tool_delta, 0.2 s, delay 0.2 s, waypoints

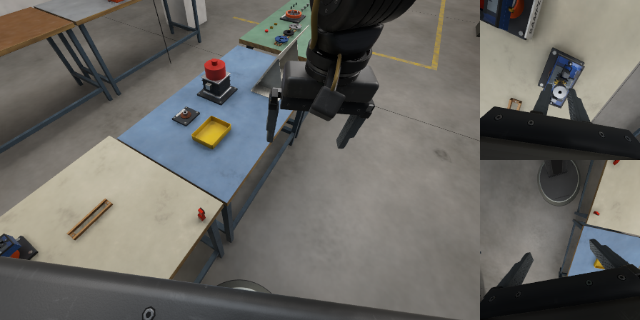R 113 267 245, 0 100 0, -99 0 12, 110. L -757 642 143, 0 100 0, -94 0 35, 31. Camera 760, 0 81 59, 100 0 0

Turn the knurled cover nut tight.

R500500500500500501500 L501500500500500386500
